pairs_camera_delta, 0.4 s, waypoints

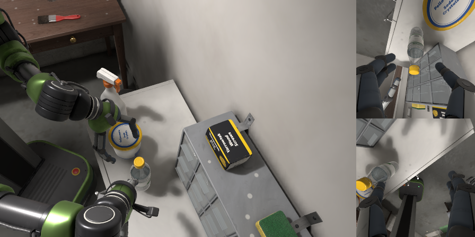R -128 235 658, -3 47 88, -16 87 -47, 126, tips 0 -75 146, 12 74 147, -12 74 147. L -161 79 751, 30 73 61, 65 -63 43, 82, tips 0 50 145, 12 -49 147, -12 -49 146. Camera 1778, 9 -50 -86

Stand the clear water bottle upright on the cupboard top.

R: position x=+0 y=+0 z=+0 rotation rx=-0.1 ry=+0.1 rz=+0.0 | L: position x=-38 y=-49 z=-20 rotation rx=+0.1 ry=-0.1 rz=+0.2 grip=+1 thumb thumb_x=+0 thumb_y=+1 thumb_z=+0 index index_x=+0 index_y=-1 index_z=+0 middle middle_x=+0 middle_y=+0 middle_z=+0
